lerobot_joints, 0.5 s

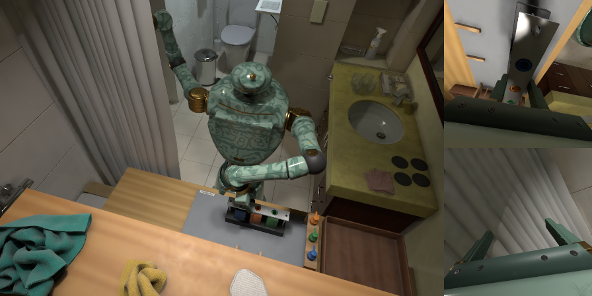R joints 101 140 -13 111 -97 77 14, 108 -548 674, 87 -48 14, -40 -85 -35, 110. L joints 116 17 -111 100 -119 116 -50, 458 124 160, 0 38 -92, -100 -1 -1, 41. Torso joints 300. Base. Camera 1043 144 1213, -62 -17 -76, -28 96 2
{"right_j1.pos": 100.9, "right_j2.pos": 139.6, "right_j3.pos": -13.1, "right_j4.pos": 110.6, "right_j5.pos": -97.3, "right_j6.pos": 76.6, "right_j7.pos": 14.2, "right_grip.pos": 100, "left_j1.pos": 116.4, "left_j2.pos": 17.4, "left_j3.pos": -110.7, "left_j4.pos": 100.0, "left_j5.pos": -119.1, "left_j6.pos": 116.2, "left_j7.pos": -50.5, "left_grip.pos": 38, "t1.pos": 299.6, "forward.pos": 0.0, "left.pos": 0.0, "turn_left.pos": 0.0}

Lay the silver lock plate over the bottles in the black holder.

{"right_j1.pos": 100.9, "right_j2.pos": 139.6, "right_j3.pos": -13.1, "right_j4.pos": 110.6, "right_j5.pos": -97.4, "right_j6.pos": 76.6, "right_j7.pos": 14.3, "right_grip.pos": 100, "left_j1.pos": 114.7, "left_j2.pos": 17.3, "left_j3.pos": -111.3, "left_j4.pos": 100.4, "left_j5.pos": -120.4, "left_j6.pos": 114.8, "left_j7.pos": -48.7, "left_grip.pos": 30, "t1.pos": 299.7, "forward.pos": 0.0, "left.pos": 0.0, "turn_left.pos": 0.0}
